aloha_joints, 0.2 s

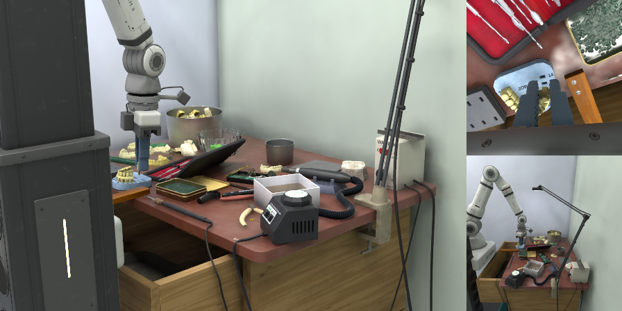R joints 71 20 134 5 29 -153, 183 -332 52, 2 8 -100, -98 21 0, 12. Torso joints 421. Base. Camera -1098 339 469, 78 -56 -27, -58 -81 -2
[1.244, 0.356, 2.339, 0.085, 0.514, -2.678, 0.11, 0.421, 0.000, 0.000, 0.000]

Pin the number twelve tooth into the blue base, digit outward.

[1.232, 0.367, 2.366, 0.094, 0.476, -2.672, 0.00, 0.421, 0.000, 0.000, 0.000]
